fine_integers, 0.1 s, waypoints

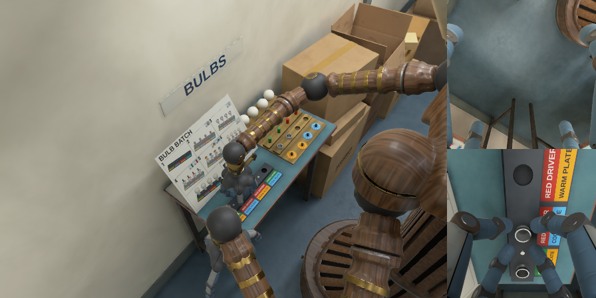R 555 259 46, 0 0 -100, -72 69 0, 41, tips 0 -31 179, 31 0 178, 0 30 179, -28 0 178. L 318 538 261, 0 0 -100, 0 -100 0, 195, tips 0 110 179, 110 0 179, 0 -110 179, -110 0 179. Base. Camera 52 723 1219, 48 -40 -78, -74 -66 -11
55528,25890,4551,-12351,28854,19,4122,0,-3082,17866,3094,-23,17840,-17,3001,17853,-2847,27,17841,31821,53849,26126,31394,3,-36,19540,0,10975,17883,10984,0,17878,-1,-10981,17880,-10982,0,17879,0,0,0

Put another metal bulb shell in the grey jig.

55708,23175,5587,-12160,28926,23,4614,0,-3296,17852,3291,-23,17868,-39,3201,17882,-3180,27,17846,31812,53803,26154,31407,4,-20,19540,0,10975,17883,10984,0,17878,-1,-10981,17880,-10982,0,17880,-5,-19,3
